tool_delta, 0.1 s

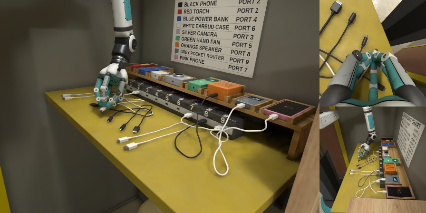R -173 259 723, -18 77 -62, -85 20 49, 7, tips 0 -13 146, 8 -3 144, 5 9 145, -3 10 145, -8 -4 145. Base. Camera 300, 2 34 94, 100 -5 0

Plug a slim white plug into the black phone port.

R507501502500500500493t500506497i496502497m497494496r500494497l506504496 B500500500
